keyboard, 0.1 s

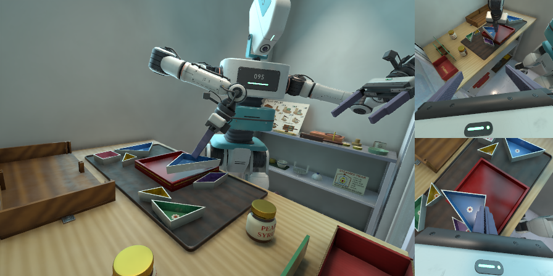R -20 236 671, -47 88 3, 23 10 97, 2. L 470 40 619, -73 67 -13, -16 2 99, 128. Camera 321, 2 25 97, 100 -9 0

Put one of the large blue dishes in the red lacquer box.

R> a3 f1 w5 q4 x2
